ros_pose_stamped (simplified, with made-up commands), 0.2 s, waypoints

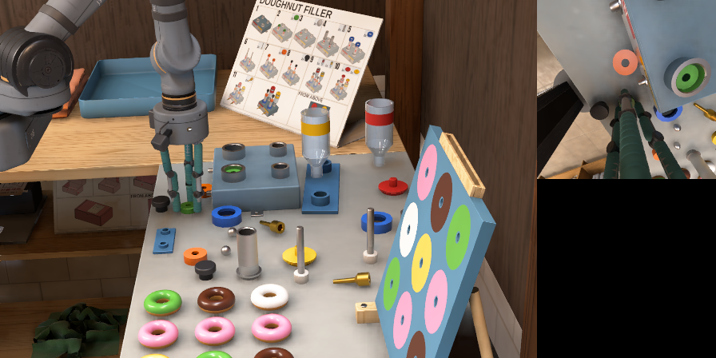R 410 75 19, 0 0 -100, 94 34 0, 31. Camera 553 -1496 764, 1 91 -41, 100 -3 -4
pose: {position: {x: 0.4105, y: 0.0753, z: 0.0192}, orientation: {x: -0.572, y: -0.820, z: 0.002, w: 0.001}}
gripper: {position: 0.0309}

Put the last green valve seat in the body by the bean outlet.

pose: {position: {x: 0.4110, y: 0.0753, z: 0.0365}, orientation: {x: -0.572, y: -0.820, z: 0.001, w: 0.001}}
gripper: {position: 0.0253}
